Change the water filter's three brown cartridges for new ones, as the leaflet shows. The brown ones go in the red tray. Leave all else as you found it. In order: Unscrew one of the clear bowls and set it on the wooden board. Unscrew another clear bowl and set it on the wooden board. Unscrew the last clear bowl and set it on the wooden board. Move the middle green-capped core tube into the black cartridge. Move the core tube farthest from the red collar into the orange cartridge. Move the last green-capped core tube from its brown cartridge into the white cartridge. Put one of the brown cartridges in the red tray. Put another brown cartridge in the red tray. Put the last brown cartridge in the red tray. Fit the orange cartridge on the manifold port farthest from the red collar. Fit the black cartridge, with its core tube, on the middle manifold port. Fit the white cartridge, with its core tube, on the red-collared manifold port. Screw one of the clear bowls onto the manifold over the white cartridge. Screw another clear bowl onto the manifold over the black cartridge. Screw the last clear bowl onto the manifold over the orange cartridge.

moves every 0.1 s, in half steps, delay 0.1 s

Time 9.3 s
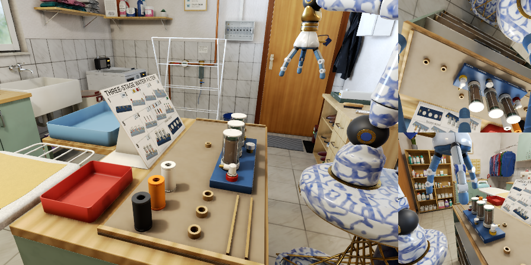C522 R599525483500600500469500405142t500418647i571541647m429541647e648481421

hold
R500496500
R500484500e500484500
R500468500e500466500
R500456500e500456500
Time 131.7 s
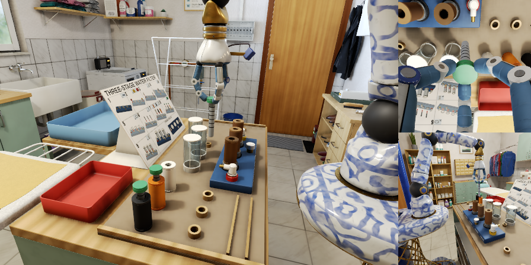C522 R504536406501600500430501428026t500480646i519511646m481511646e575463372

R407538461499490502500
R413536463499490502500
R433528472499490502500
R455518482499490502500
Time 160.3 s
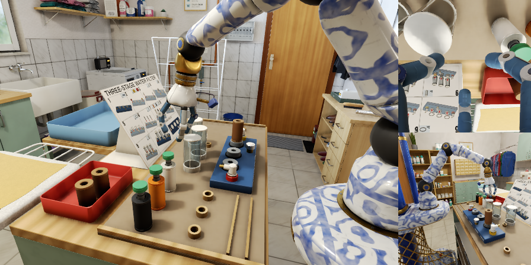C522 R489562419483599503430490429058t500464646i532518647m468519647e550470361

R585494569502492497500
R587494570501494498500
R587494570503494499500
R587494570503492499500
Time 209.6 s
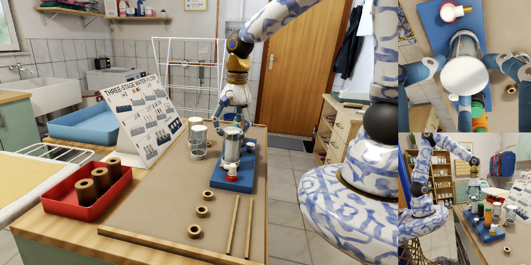C522 R526562415499600500463500593051t500466646i529516646m471517646e580461368

R506500501501608498500
R504500500500608500500
R504500500500608500500e472524457
R504500500500610500500
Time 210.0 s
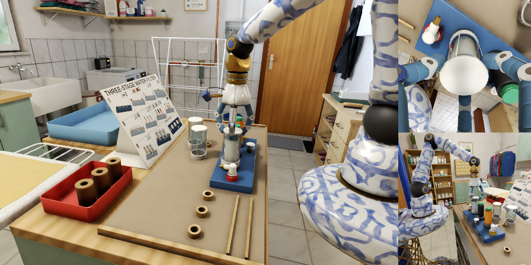C522 R526562416500600500541500591051t500466646i529515646m471517646e575465360

R504498500501610498500i476490490m520481489
R504498500500608500500
R503500499500608500500
R503500499500608500500
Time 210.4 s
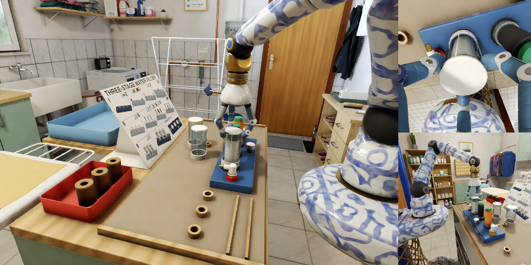C522 R526562416500600500590500543051t500465646i528515646m470515646e570470353

R501498498501608498500
R501498498500608500500i479489491m523484489
R501498498500608500500e461552464
R501498498500606500500
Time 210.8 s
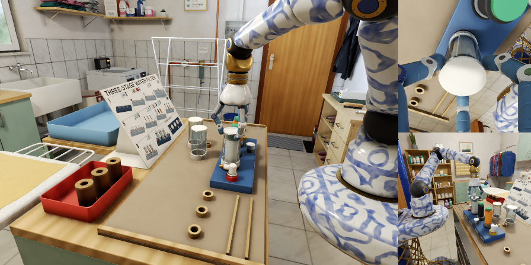C522 R527562416500600500589500455051t500465646i527516645m469515646e560482343

R500498500500600500500
R500498500500562500500
R499498502500522500500i480488491
hold
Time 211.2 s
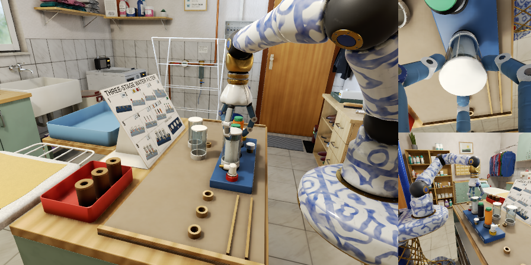C522 R527563415500600500550500413051t500465646i527516645m469515646e555488340

hold
Rt500516495i485490494m518487492
Rt500505498i495497498m506495498
Rt500499500i501500500m499500500
Rt500499500i501500500m499500500
R500500500t500498500i501500500m499500500
Rt500498500i501501500m499500500
Rt500495500i506503500m496502500
Ri507504500m496503500
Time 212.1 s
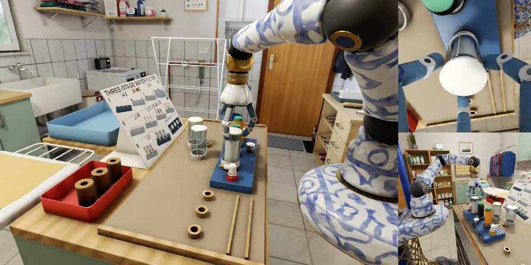C522 R527562415500600500550500413058t500462646i530518646m467517646e555488340

Rm497503500
Rt500499501i503501501
R502500501500492500500
R502498501500456500500m500501501
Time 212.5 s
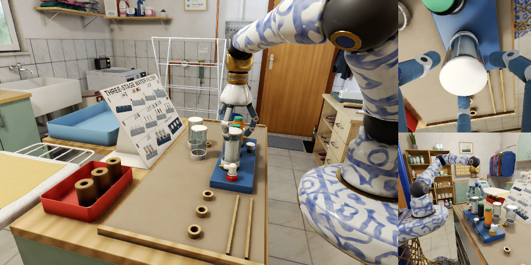C522 R527563416500600500551500414068t500458646i536521646m463520646e556488340

R500498500500416500500
R500498500500396500500
R500500500500394500500
R500500500500394500500
